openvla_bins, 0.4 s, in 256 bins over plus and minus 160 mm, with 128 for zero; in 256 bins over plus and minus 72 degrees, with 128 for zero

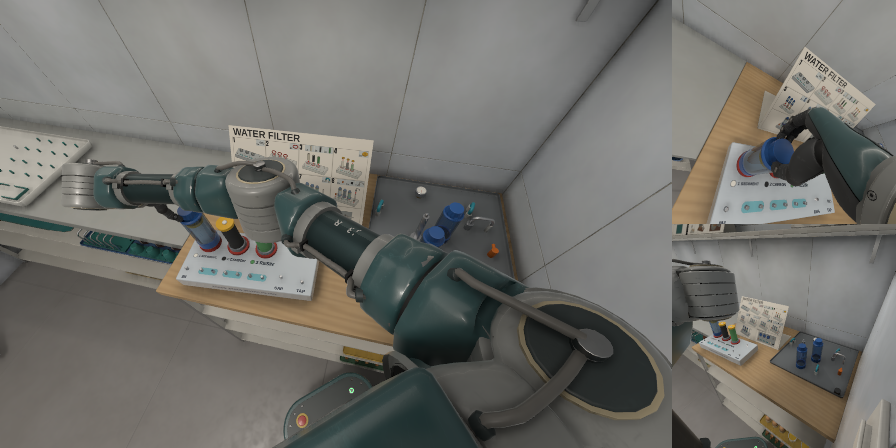R -375 -36 658, 0 56 83, 45 -74 50, 33, tips 13 21 124, 24 68 125, 6 70 125, -10 43 56, -22 42 51. Base. Head -27 56. Camera 737, 0 -56 -83

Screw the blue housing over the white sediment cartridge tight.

128 128 128 128 128 128 85 124 113 131 129 134 130 128 135 130 128 128 128 128 128 128 128 128 128 128 128
